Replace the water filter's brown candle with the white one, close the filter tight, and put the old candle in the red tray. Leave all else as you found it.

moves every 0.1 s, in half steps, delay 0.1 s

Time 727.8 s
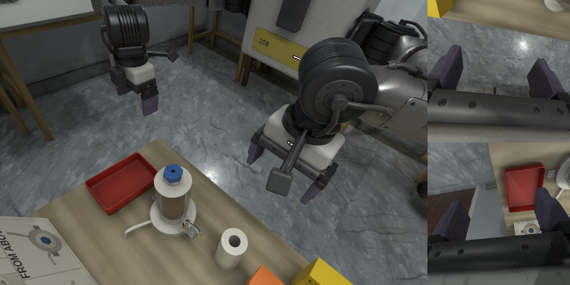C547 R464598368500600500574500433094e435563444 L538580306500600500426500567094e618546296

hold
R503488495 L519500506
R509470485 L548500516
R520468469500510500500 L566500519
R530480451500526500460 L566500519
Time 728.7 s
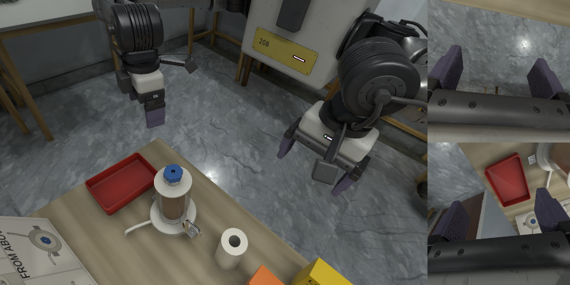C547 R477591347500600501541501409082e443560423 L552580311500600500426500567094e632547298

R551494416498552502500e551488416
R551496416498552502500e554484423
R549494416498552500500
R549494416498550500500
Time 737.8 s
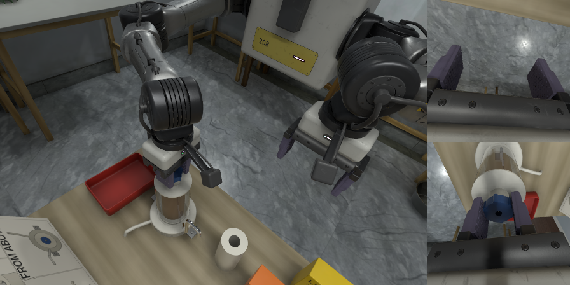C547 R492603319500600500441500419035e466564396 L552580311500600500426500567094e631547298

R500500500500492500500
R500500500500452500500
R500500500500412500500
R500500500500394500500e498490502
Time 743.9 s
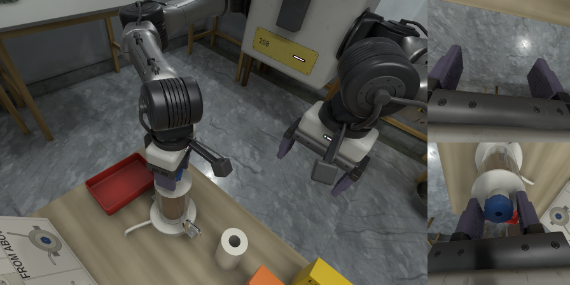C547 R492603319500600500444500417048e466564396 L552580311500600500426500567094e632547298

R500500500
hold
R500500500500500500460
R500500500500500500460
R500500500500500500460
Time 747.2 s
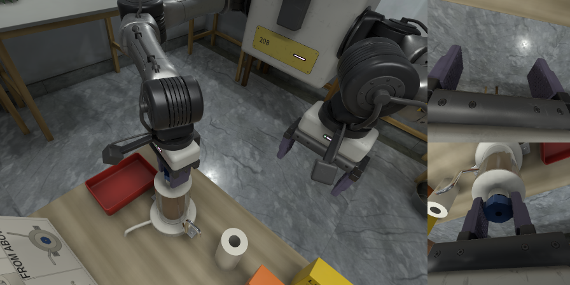C547 R492603319500600500419500558035e465559396 L552580311500600500426500567094e632547298

R498502500500410500500
R498502500500434502513
R498502500500464500500
R498502500500488500500
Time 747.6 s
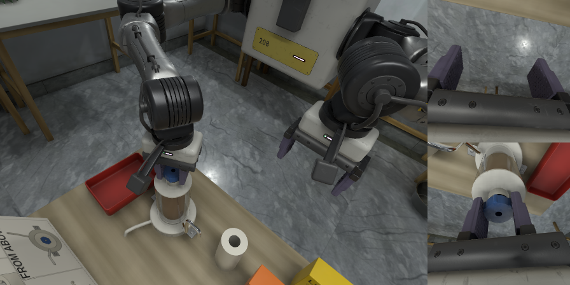C547 R492603319500600500401500513035e465559396 L552580311500600500426500567094e632547298

hold
hold
hold
hold
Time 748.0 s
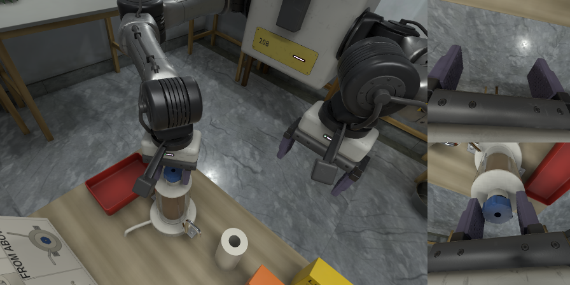C547 R491603319500600500401500511048e465559396 L552580311500600500426500567094e631547298

hold
R500500500500544500500e500494498
R500500500500590500500
R500498500500606500500
R500500500500606500500e500502500
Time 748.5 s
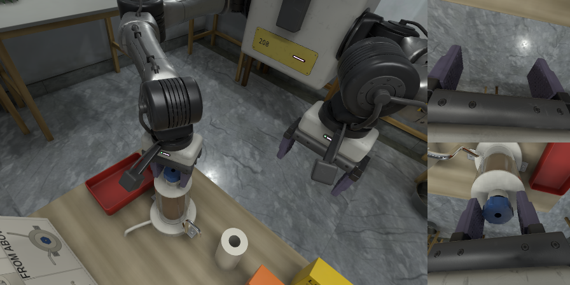C547 R491603319500600500414500551048e465559396 L552580311500600500426500567094e631547298

R500500500500608500500
R500500500500608500500
R500500500500608500500e500502500
R500500500500606500500
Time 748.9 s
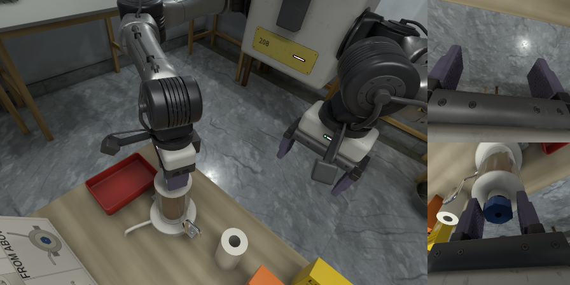C547 R491603319500600500477500597048e465559396 L552580311500600500426500567094e631547298

R500500500500606500500
R500502500500608500500e500498498
R500500500500608500500
R500498500500606500500
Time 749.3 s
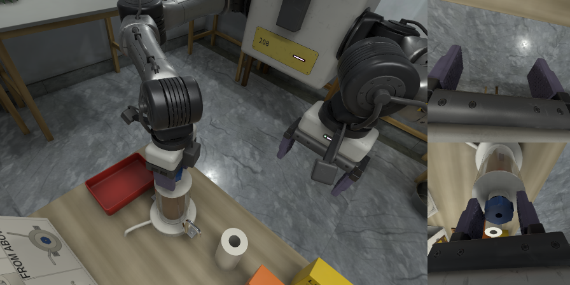C547 R491603319500600500555500584048e465559396 L552580311500600500426500567094e631547298

R500500500500606500500
R500502500500606500500
R500500500500608500500e500500502
R500500500500608500500
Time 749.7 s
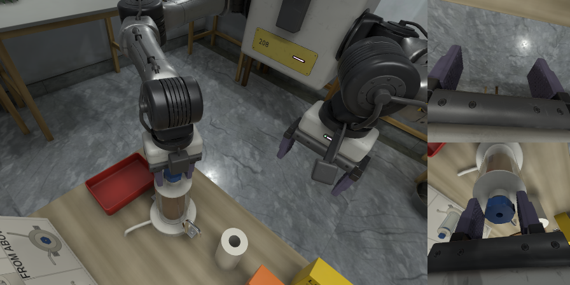C547 R491603319500600500598500519048e465561396 L552580311500600500426500567094e631547298

R500500500500608500500
R500502500500606498500
R500500500500606500500e500500502
R500498500500608500500
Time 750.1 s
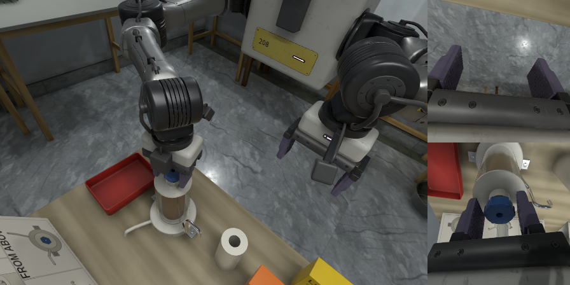C547 R491603319500600500582500443048e466561396 L552580311500600500426500567094e631547298

R500498500500608500500
R500500500500606500500
R502502500500606500500e500504502
R500500500500606500500
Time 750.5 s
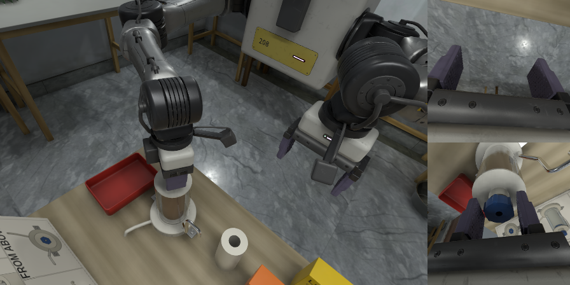C547 R491603319500600500515500401048e466563396 L552580311500600500426500567094e631547298

R498500500500608500500
R500500500500600500500e500504502
R502500500500562500500
hold
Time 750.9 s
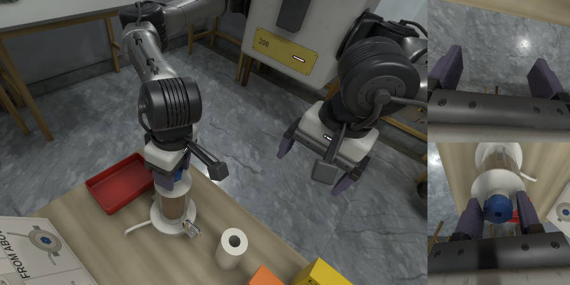C547 R492603319500600500444500417048e466563396 L552580311500600500426500567094e631547298

hold
R500500500500500500460
R500500500500500500460
R500500500500500500460
hold
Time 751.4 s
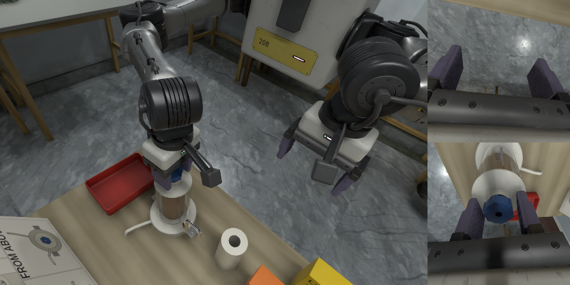C547 R492603319500600500441500419039e466563396 L552580311500600500426500567094e631547298

R500500500500500500461
hold
R500500500500492500500
R500500500500454500500
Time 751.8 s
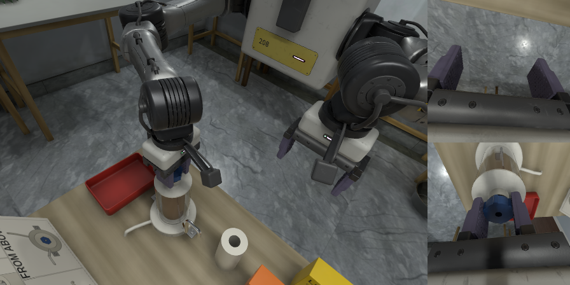C547 R492603319500600500443500418035e466563396 L552580311500600500426500567094e631547298

R500500500500412500500
R500500500500392500500
R500500500500388500500e497490504
R500500500500388500500
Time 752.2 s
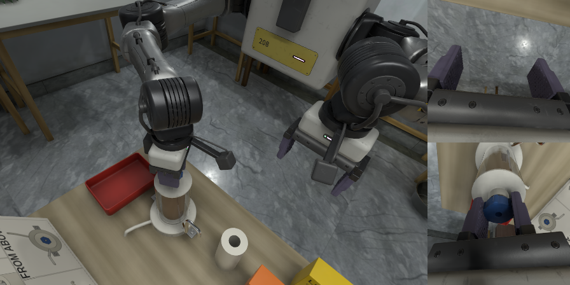C547 R492603319500600500502500400035e466562396 L552580311500600500426500567094e631547298

R500500500500390500500
R500500500500390500500
R500500502500388500500e498492500
R500500502500388500500
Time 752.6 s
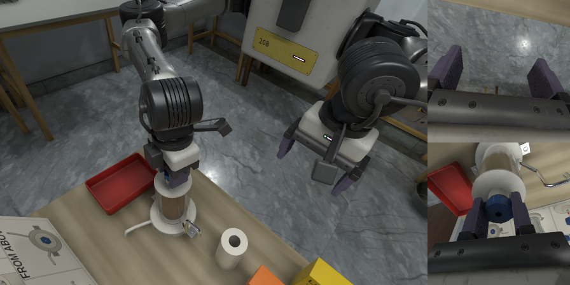C547 R492603319500600500575500434035e466561396 L552580311500600500426500567094e631547298

R500500502500388500500
R500500502500388500500e498490502
R500502502500390500500
R500502502500390500500
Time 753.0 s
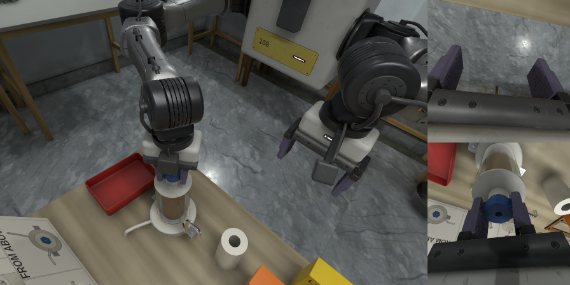C547 R492603318500600500599500512035e466560396 L552580311500600500426500567094e631547298

R498502502500388500500
R498502502500388500500
R498502502500390500500e498496502
R498502502500390500500
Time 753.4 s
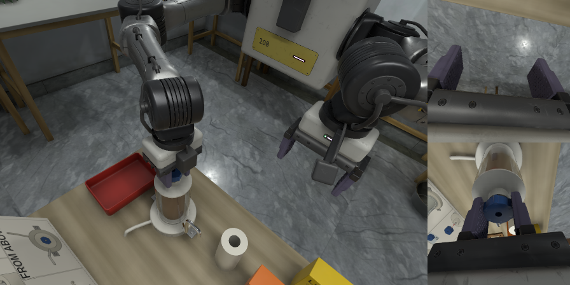C547 R492603319500600500558500582035e465560396 L552580311500600500426500567094e631547298

R498502502500388500500
R498502502500388500500e498494502
R498502502500390500500
R498502500502390500500
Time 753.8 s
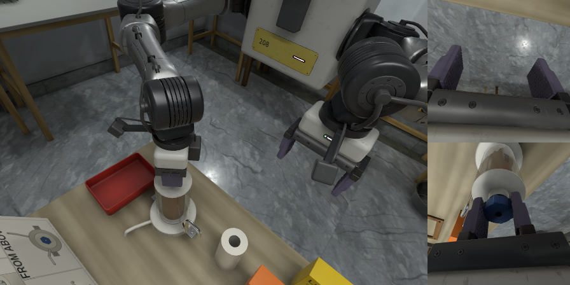C547 R492603319500600500478500598035e465559396 L552580311500600500426500567094e631548298

R498502500500388500500
R498502500500388500500e500494500
R498502500500392500500
R498502500500412500500
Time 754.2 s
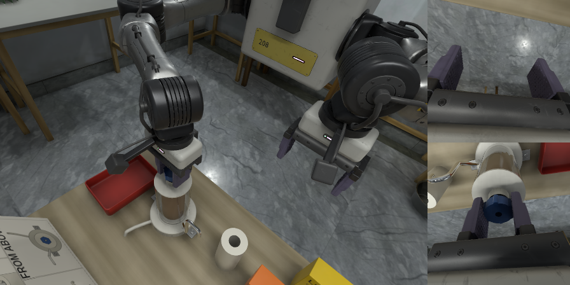C547 R492603319500600500413500549035e465558396 L552580311500600500426500567094e631547298

R498502500500434502513
R498502500500464500500
R498502500500488500500
hold
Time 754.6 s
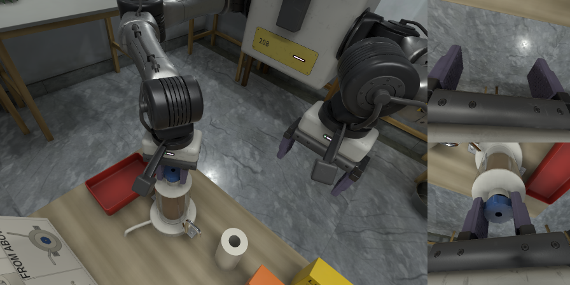C547 R492603319500600500401500511035e465558396 L552580311500600500426500567094e632547298

hold
hold
hold
hold
R500500500500546500500
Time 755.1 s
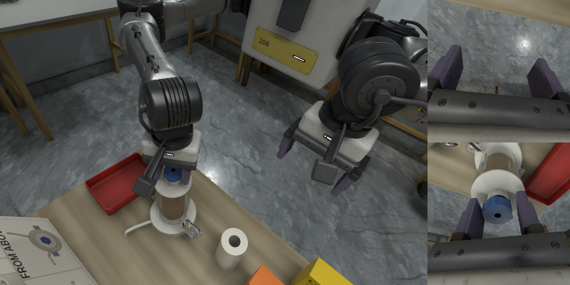C547 R491603319500600500401500511048e465558396 L552580311500600500426500567094e632547298

R500500500500590500500e500496498
R500500500500606500500
R500498500500606500500
R500500500500606500500
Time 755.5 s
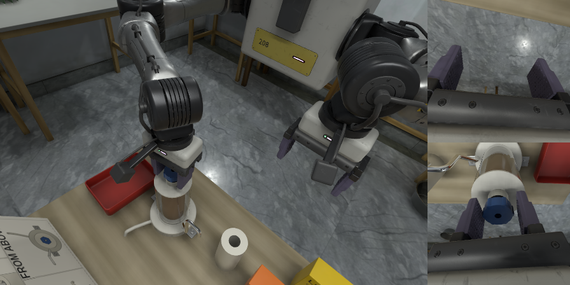C547 R491603319500600500426500567048e465558396 L552580311500600500426500567094e631547298

R500502500500608500500e500500500
R500500500500608500500
R500500500500606500500
R500502500500606500500
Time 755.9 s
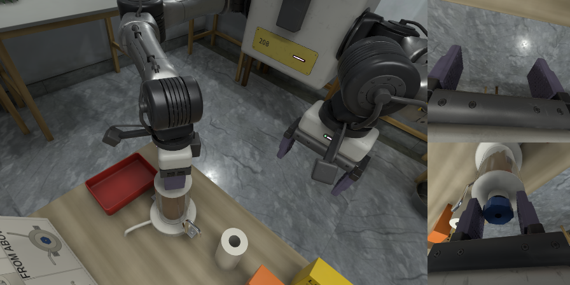C547 R491603319500600500507500600048e465559396 L552580311500600500426500567094e631547298

R500500500500608500500e500500500
R500500500500608500500
R500500500500606500500
R500500500500606500500
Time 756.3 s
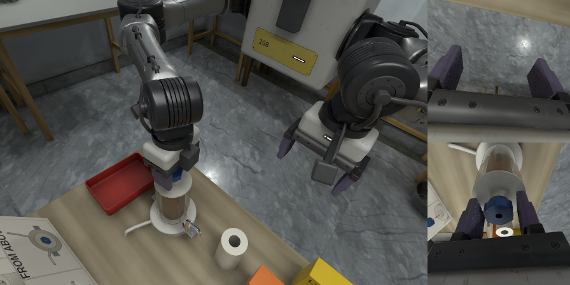C547 R491603319500600500577500564048e465560396 L552580311500600500426500567094e631547298

R500500500500608500500e500500502
R500500500500608500500
R500500500500606500500
R500500500500606498500
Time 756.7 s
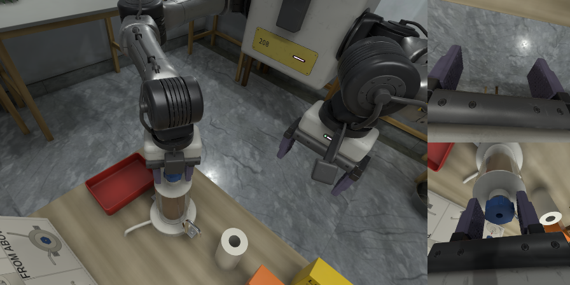C547 R491603319500600500600500499048e465561396 L552580311500600500426500567094e631547298

R500500500500606500500e500500502
R500500500500608500500
R500500500500608500500
R500500500500606500500
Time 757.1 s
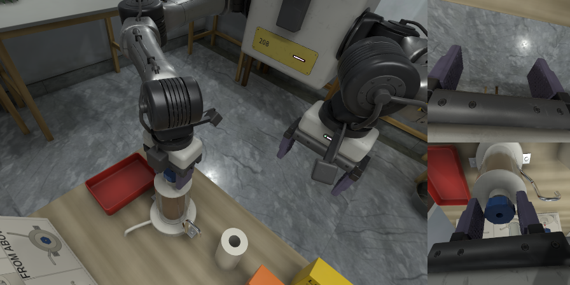C547 R491603319500600500568500427048e466562396 L552580311500600500426500567094e631547298

R500500500500606500500e500498498
R500500500500608500500
R500500500500608500500
R502500500500606500500
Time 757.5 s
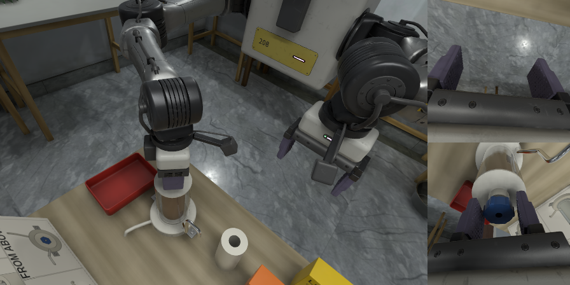C547 R491603319500600500485500401048e466562396 L552580311500600500426500567094e631547298

R502500500500600500500
R500500500500562500500
R498500500500522500500
R500500500
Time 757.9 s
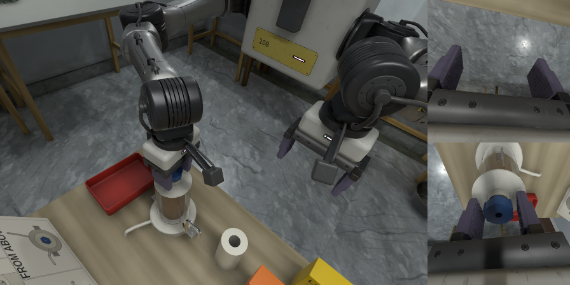C547 R492603319500600500441500419048e466564396 L552580311500600500426500567094e631547298

R500500500500500500460
R500500500500498500460
R500500500500498500460
hold
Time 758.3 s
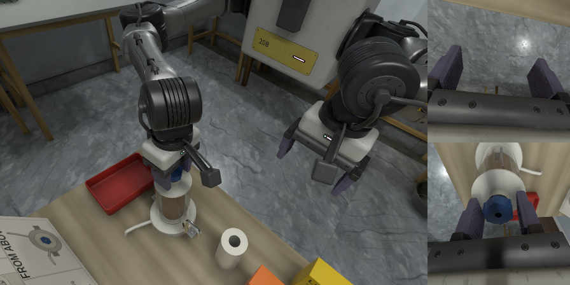C547 R491603319500600500441500419048e466564396 L552580311500600500426500567094e631547298

hold
R500500500500500500461
hold
hold
R500500500500494500500
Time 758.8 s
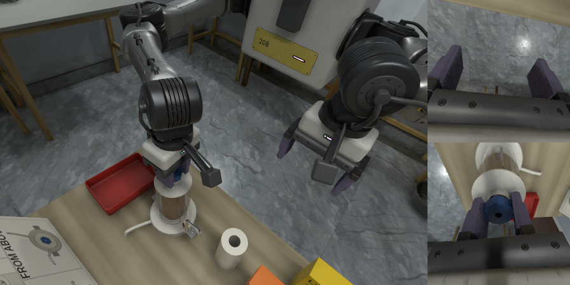C547 R492603319500600500441500419035e466564396 L552580311500600500426500567094e631547298

R500500500500456500500e498490502
R500500500500416500500
R500500500500396500500
R500500500500392500500
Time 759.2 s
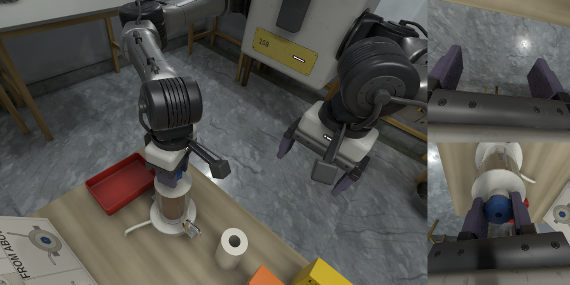C547 R492603319500600500479500402035e466563396 L552580311500600500426500567094e631547298

R500500500500392500500e497488504
R500500500500394500500
R500500500500394500500
R500500502500392500500
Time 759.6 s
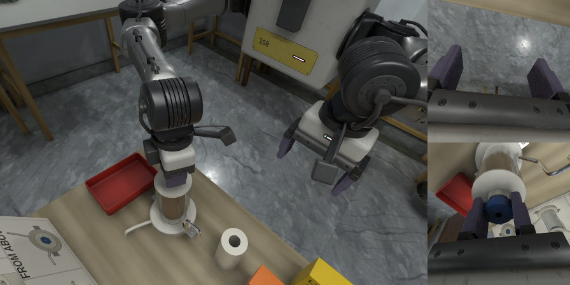C547 R492603319500600500556500417035e466561396 L552580311500600500426500567094e631547298

R500500502500392500500
R500500502500394500500e498494502
R500500502500394500500
R500500502500392500500
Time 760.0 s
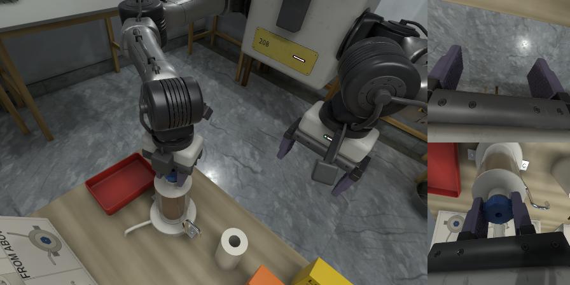C547 R492603318500600500600500493035e466560396 L552580311500600500426500567094e632547298

R500500502500392500500e498494502
R500500502500394500500
R498500502500394500500
R498500502500392500500
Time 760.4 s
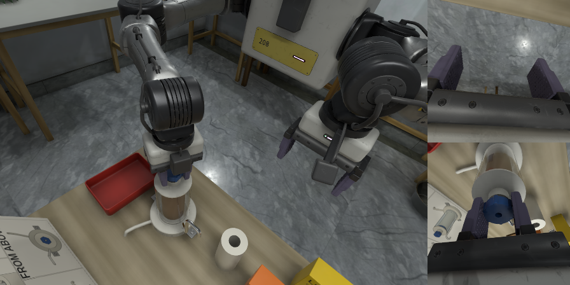C547 R492603319500600500574500567035e465560396 L552580311500600500426500567094e631547298

R498500502500392500500e498496502
R498502502502394500500
R498502502502394500500
R498502502502392500500e500494500
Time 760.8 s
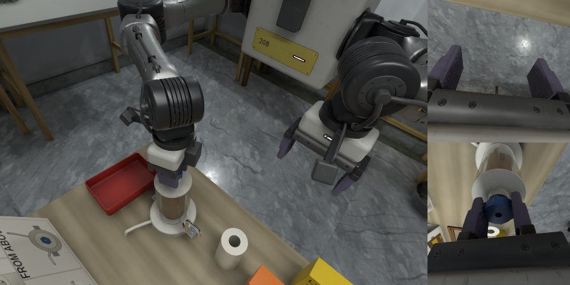C547 R492603319500600500513500599035e465559396 L552580311500600500426500567094e631547298

R498502502502392500500
R496502499502394500500
R498502500502394500500
R498502500502392500500e502494498
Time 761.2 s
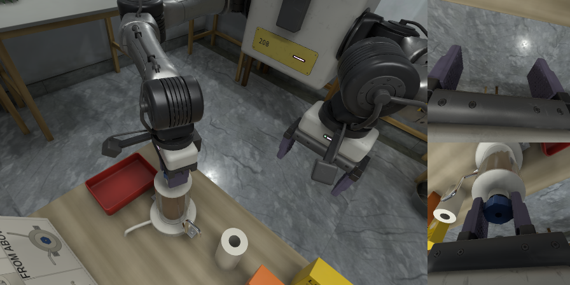C547 R492603319500600500437500578035e465559396 L552580311500600500426500567094e631547298

R498502500500392500500
R498502500500396502500
R498502500500414502500
R498502500500436502500
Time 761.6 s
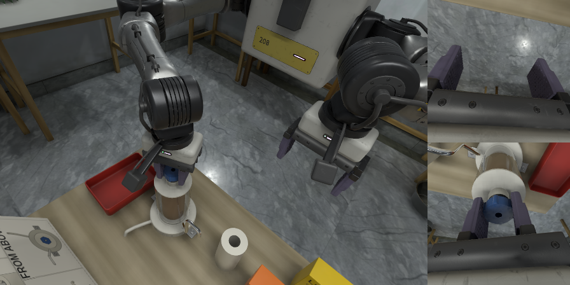C547 R492603319500600500401500511035e465558396 L552580311500600500426500567094e632547298

R498498500500464500500
R500496500500488500500
hold
hold
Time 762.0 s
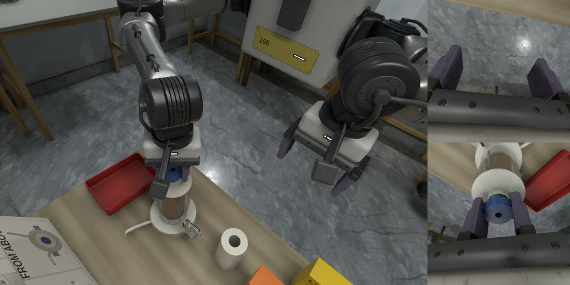C547 R492602319500600500401500488035e465558396 L552580311500600500426500567094e632547298

hold
R498474502 L471508504500500500460
R491450506500502500500 L437518510500500500460
R471454521500506500500 L410524513500500500460
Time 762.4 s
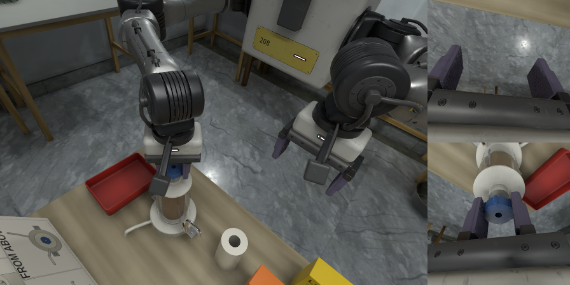C547 R491597319500600500401500489035e464555397 L546582312500600500426500567094e625547297

R455474540500508500500e460482539 L399528515
R439490559500510500500e444488558 L397532516500500500460e398504500
R427496571500512500500e437494569 L395530516500500500463
R420500574502514498500 L393528516
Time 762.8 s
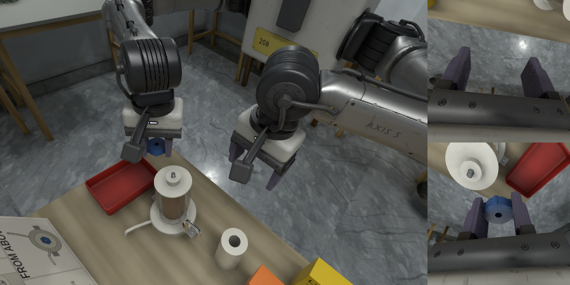C547 R478594331500600499400500497035e453553409 L523588314501600501426500567064e602548296

R418500574502514498500 L393530516
R418500574500512500500 L395530516
R420500574500512500500 L399530515
R420500576500514500500e459500584 L414524512
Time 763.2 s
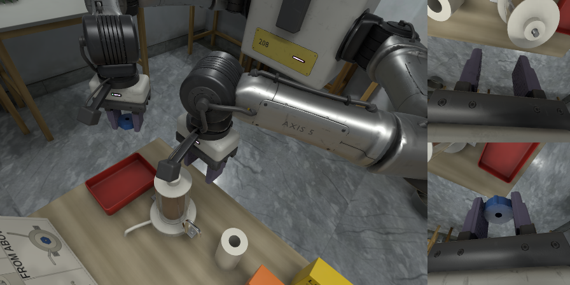C547 R461593347500600500400500506035e442554426 L501594318501600501426500567045e580552301

R420502576502514500500e465498583 L433518509
R420502574502514500500e472498580 L464510505
R423502572500512500500e477502575 L490506500
R435498561500510500500e483500564
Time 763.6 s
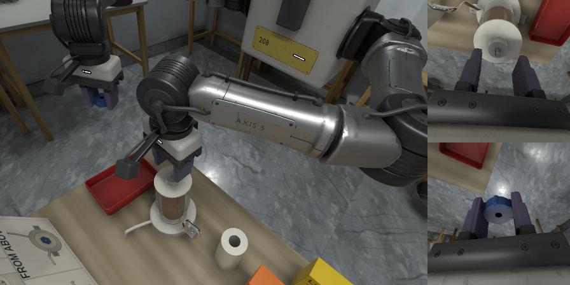C547 R443594363500600500401500517035e435554444 L491597319501600501426500567045e572553305

R450500545500508500500e489500547
R473498523e495500524
R492500509500502500500e499500506
Re500498500
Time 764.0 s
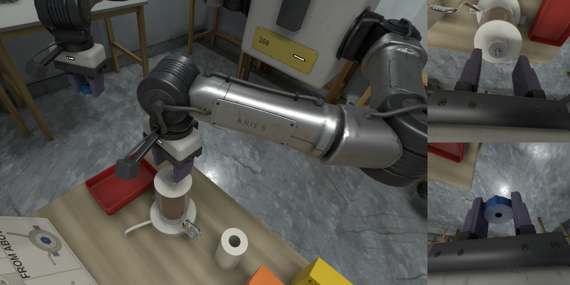C547 R436594369500600500402500520035e433554451 L491597319500600500426500567045e572553305

R500500500
hold
hold
hold
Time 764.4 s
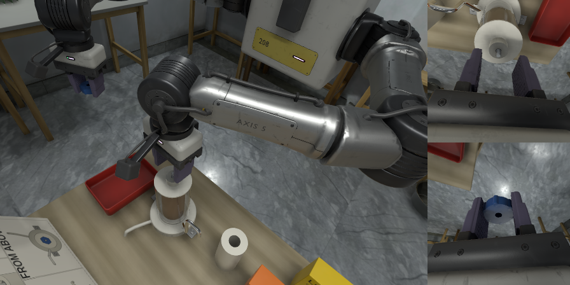C547 R436594369500600500402500521035e433554451 L492597319500600500426500567045e572553305

L500524500
L498546500500500500460
L500548500500500500460
L500536500500500502460
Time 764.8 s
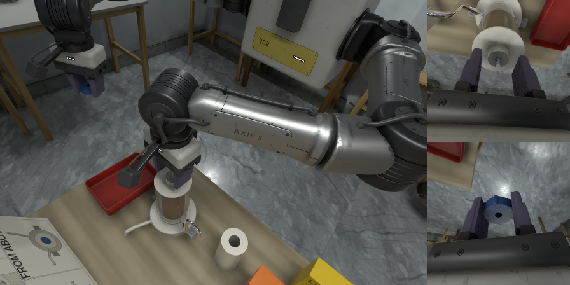C547 R436594369500600500402500521035e433554451 L491604319500600500426500567045e572557305

L500520500
hold
L500500500500500500464
hold
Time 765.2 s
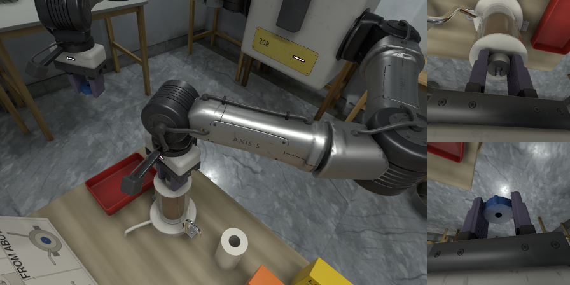C547 R436594369500600500402500521035e433554451 L491607319500600500426499567030e572559305

hold
hold
L500468500e498476500
L500434500
L498406498
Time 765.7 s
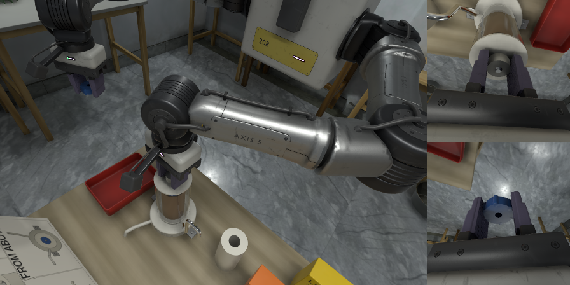C547 R436594369500600500402500521035e433554451 L492600319500600500426500567029e572554305

L500396500
L500388500
L500390500e496438509
L500398500e496440511
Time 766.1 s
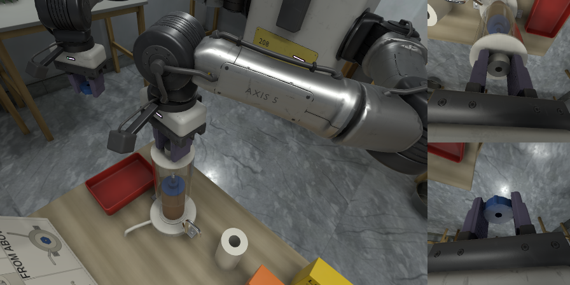C547 R436594369500600500402500521035e433554451 L492574319500600500426499567029e572543306

L502410500
L512430502
L526448503
L542478506
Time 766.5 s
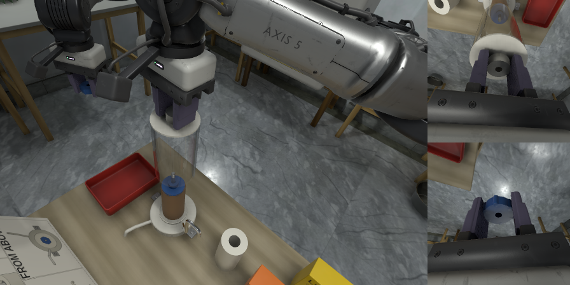C547 R436594369500600500402500521035e433554451 L494561319500600500426500567029e573534307

L556506507
L570530508
L580544510
L582560510500500498500e575528472
